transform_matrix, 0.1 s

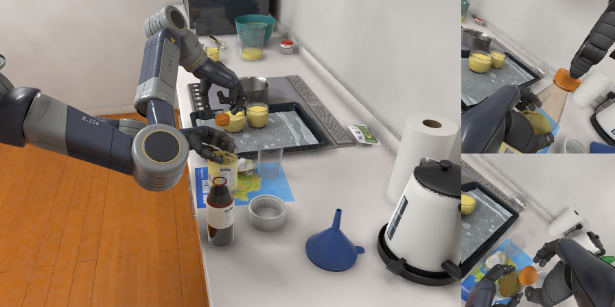R 536 -359 248, 0 0 -100, 72 -69 0, 43, tips 15 17 125, 23 76 125, 6 76 125, -10 41 66, -21 39 60. L 536 -365 121, 12 -90 -41, -99 -12 -3, 52, tips 20 -16 125, 23 -82 125, 5 -84 125, -12 -83 121, -27 -79 109. Camera -144 -864 678, 68 48 -55, 57 -82 -1
right matrix: 0.690 0.724 0.005 0.536 0.724 -0.690 0.001 -0.359 0.004 0.003 -1.000 0.248; gripper: 0.043; thumb: 0.015 0.017 0.125; index: 0.023 0.076 0.125; middle: 0.006 0.076 0.125; ring: -0.010 0.041 0.066; little: -0.021 0.039 0.060
left matrix: 0.024 -0.992 0.122 0.536 -0.409 -0.121 -0.904 -0.365 0.912 -0.028 -0.409 0.121; gripper: 0.052; thumb: 0.020 -0.016 0.125; index: 0.023 -0.082 0.125; middle: 0.005 -0.084 0.125; ring: -0.012 -0.083 0.121; little: -0.027 -0.079 0.109

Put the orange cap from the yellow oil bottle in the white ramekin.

right matrix: 0.696 0.718 -0.003 0.538 0.718 -0.696 -0.004 -0.359 -0.005 0.000 -1.000 0.234; gripper: 0.042; thumb: 0.015 0.018 0.125; index: 0.023 0.075 0.125
left matrix: 0.057 -0.991 0.118 0.536 -0.420 -0.131 -0.898 -0.362 0.906 0.001 -0.423 0.105; gripper: 0.037; thumb: 0.021 -0.070 0.099; index: 0.020 -0.050 0.117; middle: 0.004 -0.064 0.121; ring: -0.012 -0.077 0.121; little: -0.027 -0.076 0.109
